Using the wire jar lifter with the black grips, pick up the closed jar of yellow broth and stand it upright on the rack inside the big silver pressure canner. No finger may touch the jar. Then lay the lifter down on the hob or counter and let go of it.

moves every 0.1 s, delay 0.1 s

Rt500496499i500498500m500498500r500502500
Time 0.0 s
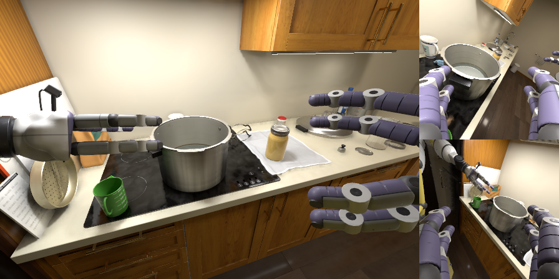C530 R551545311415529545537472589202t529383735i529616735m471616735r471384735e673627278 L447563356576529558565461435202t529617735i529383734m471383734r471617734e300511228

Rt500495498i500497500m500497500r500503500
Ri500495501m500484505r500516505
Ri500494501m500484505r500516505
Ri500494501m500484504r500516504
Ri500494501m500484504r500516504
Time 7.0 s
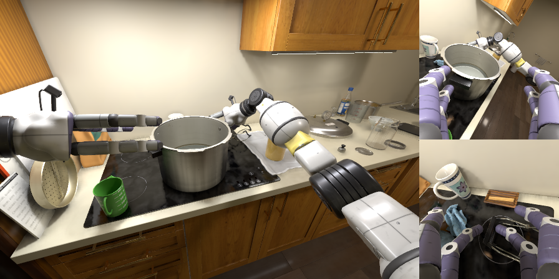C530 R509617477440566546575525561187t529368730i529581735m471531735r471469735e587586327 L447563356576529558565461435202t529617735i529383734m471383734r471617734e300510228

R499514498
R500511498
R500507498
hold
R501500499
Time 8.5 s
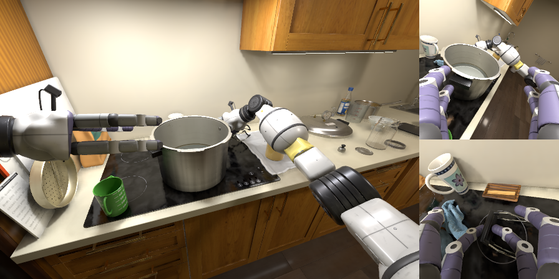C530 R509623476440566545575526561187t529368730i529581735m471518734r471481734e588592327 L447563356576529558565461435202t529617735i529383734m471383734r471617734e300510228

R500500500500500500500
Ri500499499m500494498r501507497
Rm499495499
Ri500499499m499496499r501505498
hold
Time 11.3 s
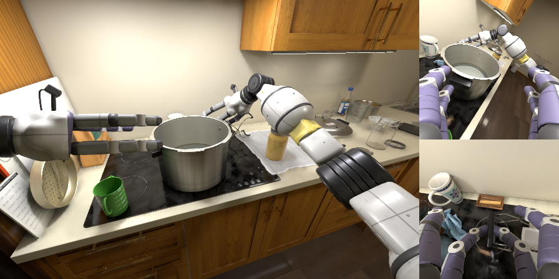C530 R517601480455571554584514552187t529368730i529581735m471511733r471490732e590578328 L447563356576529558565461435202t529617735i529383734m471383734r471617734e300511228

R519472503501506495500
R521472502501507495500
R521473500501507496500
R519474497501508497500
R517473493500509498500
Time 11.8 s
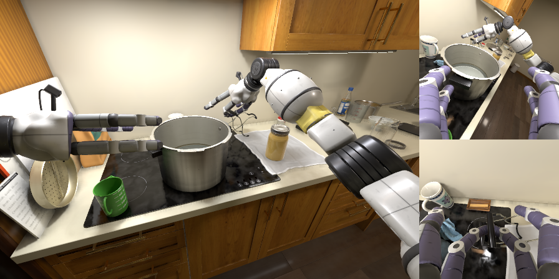C530 R529587481468573560591506541187t529368730i529581735m471511733r471490732e593569328 L447563356576529558565461435202t529617735i529383734m471383734r471617734e300511228

R514473488499510501500e509495500
R511474485498510502500
R507474482497510504500
R504474479496510505500
R502473475495511507500
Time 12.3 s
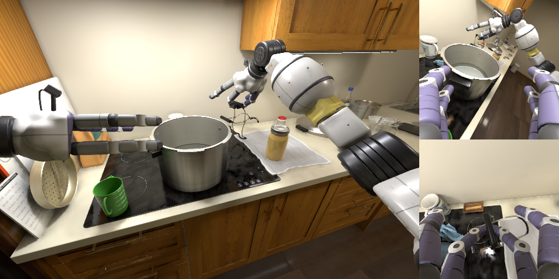C530 R536572475478573564597509523187t529368730i529581735m471511733r471490732e600566327 L447563356576529558565461435202t529617735i529383734m471383734r471617734e300511228

R499473472494512508500
R498472470493512508500
R498472470493512509500
R499473469493512509500
R501476470493512509500e498489500
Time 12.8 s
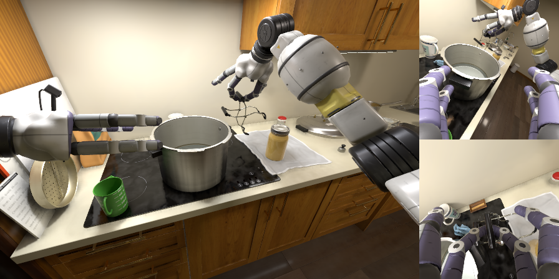C530 R537557460481575563597525499187t529368730i529581735m471512733r471490732e605562326 L447563356576529558565460435202t529617735i529383734m471383734r471617734e300511228

R503477471493512509500e499492499
R506479472493512509500e501492499
R511482473493513509500
R516485475493513509500
R522490477493512509500
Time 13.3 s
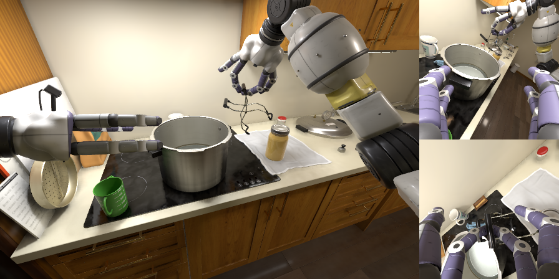C530 R540545444483578560587540472187t529368730i529581735m471512733r471490732e608560325 L447563356576529558565461435202t529617735i529383734m471383734r471617734e300511228

R527493479493513509500e525493493
R531496480493513510500e536486490
R534497481493513510500e540486487
R537499482493513510500e541488485
R539501482493513511500e544488482
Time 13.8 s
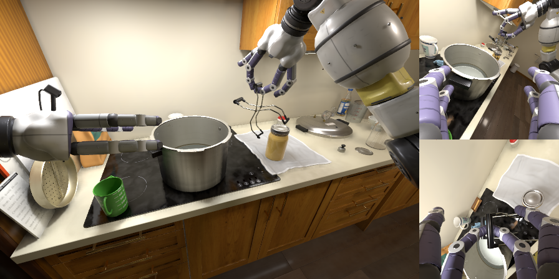C530 R555542432484580557568551448187t529368730i529581735m471511733r471490732e624557321 L447563356576529558565460435202t529617735i529383734m471383734r471617734e300511228

R540501482493513511500e545486479
R540502482493513510500e538492481
R539501483493513510500e537492479
R539502483493513510500e532496481
R540501482493513510500e529499482
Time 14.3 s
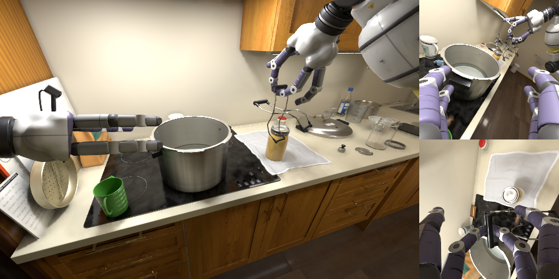C530 R576543422484583554541556428187t529368730i529581735m471512733r471490732e647553311 L447563356576529558565460435202t529617735i529383734m471383734r471617734e300511228

R539502481493514510500e531496479
R539503482494514510500e530497479
R538502481494514510500e528496479
R538502482493514509500e527493477
R537500482493514509500e524495478
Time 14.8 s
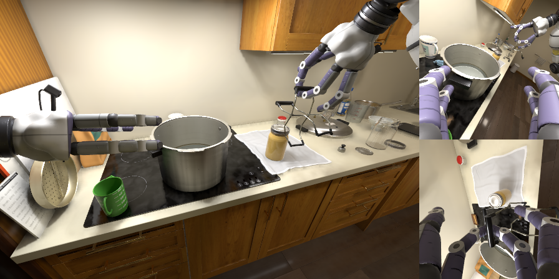C530 R597544412482584551509553416187t529368730i529581735m471512733r471490732e664552299 L447563356576529558565460435202t529617735i529383734m471383734r471617734e300511228

R537501481494514509500
R537502481494514509500
R537502482494515508500e522495477
R535501483494515508500e521491476
R532500484494514508500e516496481
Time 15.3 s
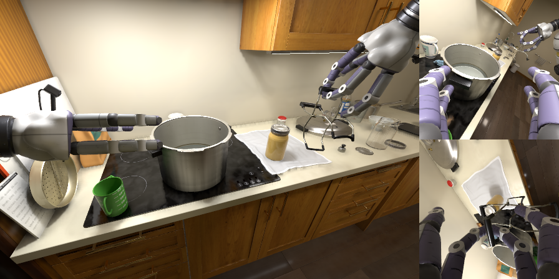C530 R617545402482586548476543413187t529368730i529581735m471512733r471490732e678552287 L447563356576529558565460435202t529617735i529383734m471383734r471617734e300511228

R531502486495514509500
R527503490495515509500
R522502494496514509500
R516502500497514509500
R511504505498514509500
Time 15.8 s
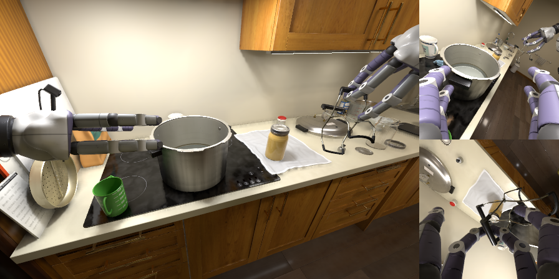C530 R633546396480587546446529421187t529368730i529581735m471512733r471490732e686553278 L447563356576529558565461435202t529617735i529383734m471383734r471617734e300511228

R506506511498514509500
R501506515499514510500
R496506519500513510500
R493506522501513511500
R491506525502513511500
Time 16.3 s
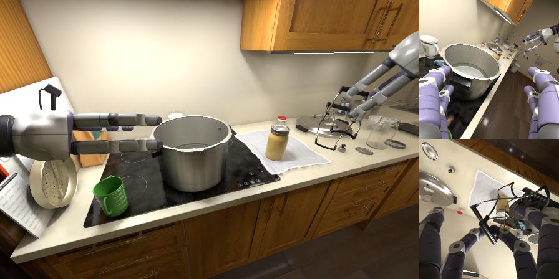C530 R635549404476584549421512441187t529368730i529581735m471512733r471490732e686557279 L447563356576529558565461435202t529617735i529383734m471383734r471617734e300510228

R490506525502512511500
R489505524502511511500
R490504523502510510500
R491504520502508509500
R492503517502507507500
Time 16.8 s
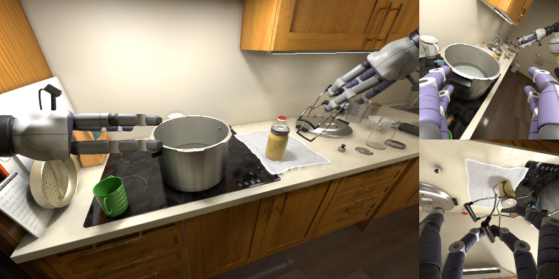C530 R630552416471578555409497458187t529368730i529581735m471512733r471490732e683561283 L447563356576529558565461435202t529617735i529383734m471383734r471617734e300510228

R494502513502506506500
R495502510502505505500
R497502508502503503500
R498501505501501502500
R498499502501501502500
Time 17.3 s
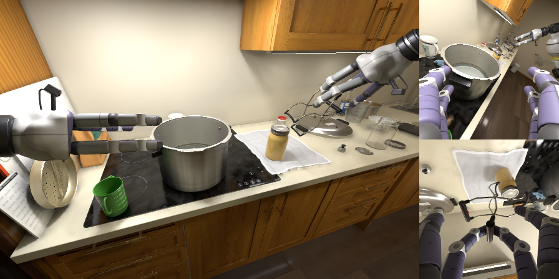C530 R626554423469575559406487467187t529368730i529581735m471511733r471490732e682563285 L447563356576529558565461435202t529617735i529383734m471383734r471617734e300510228

R499499501
hold
hold
hold
hold
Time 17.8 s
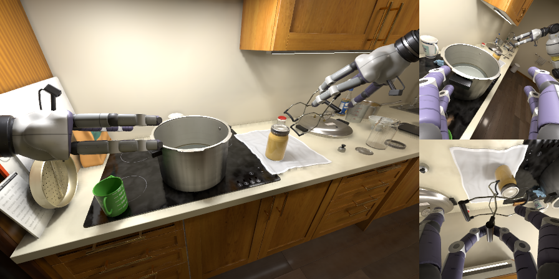C530 R626554424469574560406486468187t529368730i529581735m471511733r471490732e682564285 L447563356576529558565461435202t529617735i529383734m471383734r471617734e300510228

Ri500497500
Ri500485501
Ri500489502
Ri500485500
Ri500485500
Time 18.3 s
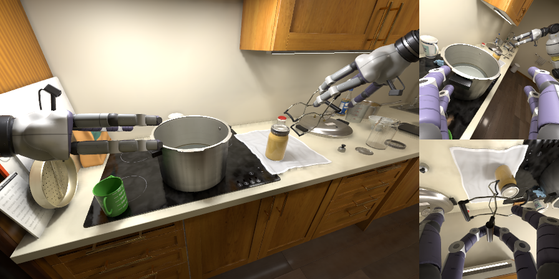C530 R626554424469574560406486468176t529368730i529570736m471511733r471490732e682564285 L447563356576529558565461435202t529617735i529383734m471383734r471617734e300510228

Ri500485499
Ri500485499
Ri500486499
Ri500487499
Ri500488499
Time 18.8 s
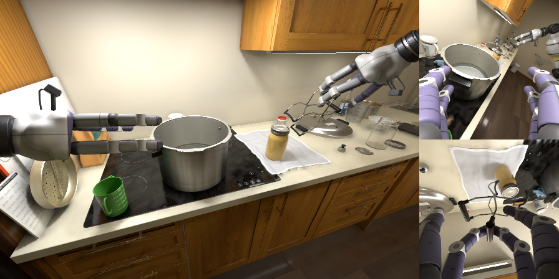C530 R626554424469574560406486468154t529368730i529548735m471511733r471490732e682564285 L447563356576529558565461435202t529617735i529383734m471383734r471617734e300510228

Ri500488499
Ri500489499
Ri500489499
Ri500511501
Ri500511501
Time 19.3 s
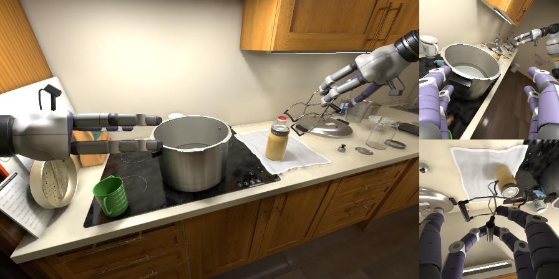C530 R626554424469574560406486468136t529368730i529529733m471511733r471490732e682564285 L447563356576529558565461435202t529617735i529383734m471383734r471617734e300510228

Ri500510501
Ri500510500
Ri500509500
hold
hold
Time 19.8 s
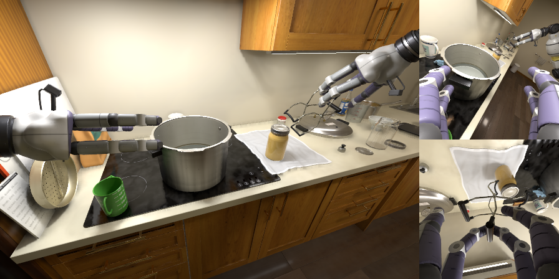C530 R626554424469574560406486468153t529368730i529546735m471511733r471490732e682564285 L447563356576529558565461435202t529617735i529383734m471383734r471617734e300510228

hold
hold
hold
R499500500
R498500501
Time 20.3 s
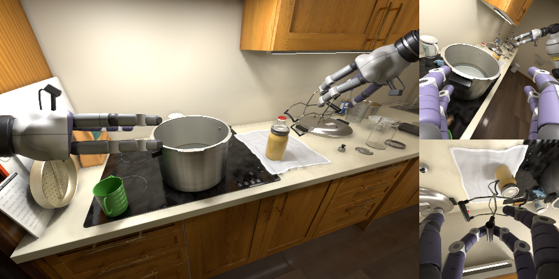C530 R626554424469574560406486468155t529368730i529549735m471511733r471490732e682564285 L447563356576529558565461435202t529617735i529383734m471383734r471617734e300510228

R494500502
R491500503501500500500
R486500505502500500500
R482500506503501500500
R480501507503501500500
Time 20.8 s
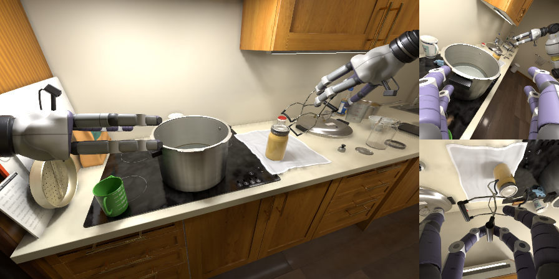C530 R622554425469573561406486468155t529368730i529549735m471511733r471490732e680564286 L447563356576529558565461435202t529617735i529383734m471383734r471617734e300510228

R480501505503500500500
R480500503504500500500
R480499502504500499500
R478498500505500499500
R478497499506500499500
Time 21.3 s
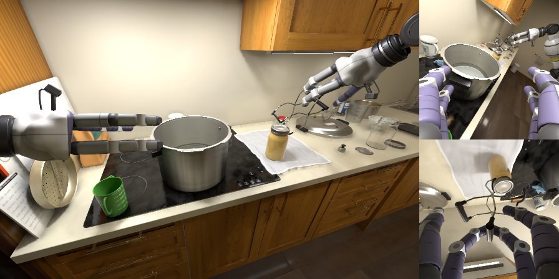C530 R611554428470569565406489468155t529368730i529549735m471511733r471490732e678566289 L447563356576529558565461435202t529617735i529383734m471383734r471617734e300510228

R479498498506500498500
R479499498505500498500
R478501499505499497500
R479502499506499496500
R479503500506499496500
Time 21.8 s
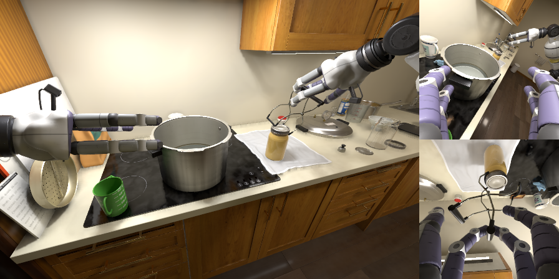C530 R599553428474564573405497468155t529368730i529549735m471511733r471490732e678568289 L447563356576529558565461435202t529617735i529383734m471383734r471617734e300510228

R480505500506500496500
R480506501505499496500
R481507501505499496500
R485505501504499497500
R489504501503499498500t500498498e499500501
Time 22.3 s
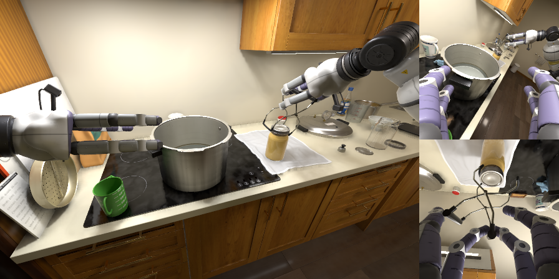C530 R588556429479558579406509468155t529368730i529549735m471511733r471491732e676570291 L447563356576529558565461435202t529617735i529383734m471383734r471617734e300510228

R493502501502500499500t500496497
Rt500497496
Rt500499499
Rt500503502
hold
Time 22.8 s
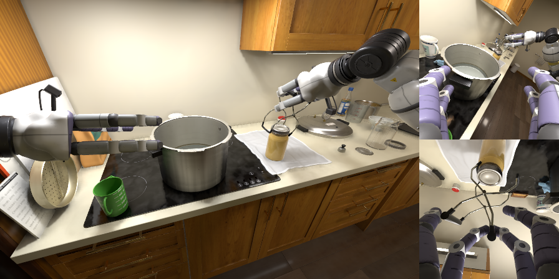C530 R585557429481556581406513469159t529364726i529549735m471511733r471490732e676571292 L447563356576529558565461435202t529617735i529383734m471383734r471617734e300511228

hold
Rt500501502i500491501r500504498
R499500500t500504503i500489499
Rt500503503i500488499
R499500500t500505502i500488498
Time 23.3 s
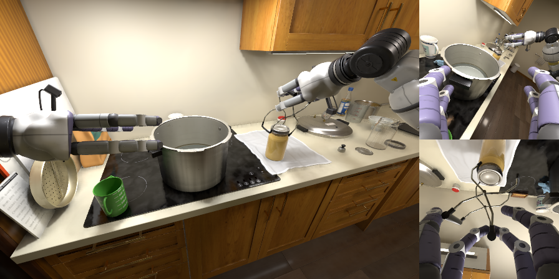C530 R585557429481556581406513469149t529365728i529540734m471511733r471491731e675570292 L447563356576529558565461435202t529617735i529383734m471383734r471617734e300510228

Rt500502500i500489498
Rt500496496i500489498
Rt500496496i500490498
Rt501496497i500490499
Rt500502502i500490499
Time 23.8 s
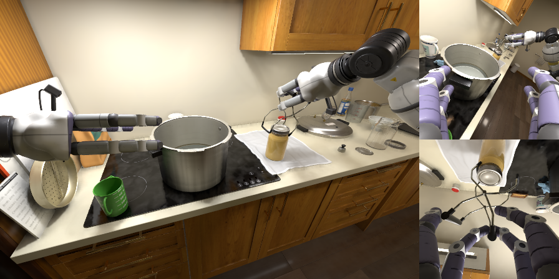C530 R585557429480556581406513469135t529363726i529523732m471511733r471491731e676571292 L447563356576529558565461435202t529617735i529383734m471383734r471617734e300510228

Rt500504503i500490498
Rt500505503i500490497
Rt500503502i500490497
Rt500510503i500490497
Rt500515506i500492498
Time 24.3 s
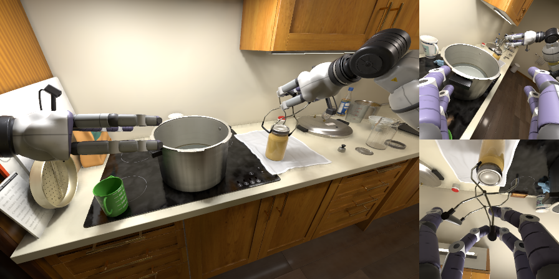C530 R585557429480556581406512468117t530366728i529509729m471511733r471491731e676571292 L447563356576529558565461435202t529617735i529383734m471383734r471617734e300510228

Rt500512505m500494497
Rt500505503m499492497
Rt500504502m500494498
Rt500503501
Rt500506502
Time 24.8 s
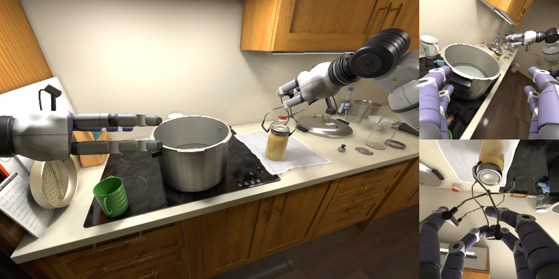C530 R585557429480556581406512469096t530380734i529502727m471511733r471490732e676571292 L447563356576529558565461435202t529617735i529383734m471383734r471617734e300510228

Rt500507502m500494497
Rt500508502i500499500
Rt500507502
Rt500507502
Rt500507502
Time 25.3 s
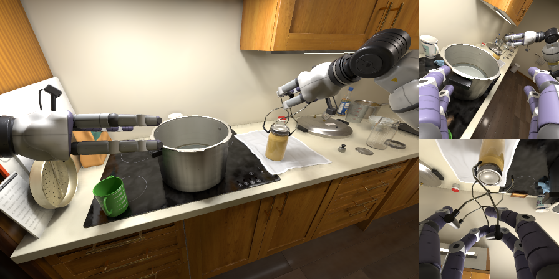C530 R585557429480556581406512468086t530390737i529501727m471511733r471490732e676571292 L447563356576529558565461435202t529617735i529383734m471383734r471617734e300510228

Rt500507501
Rt500507501
Rt500507501
Rt500507501
R500499500499500499500t500507501
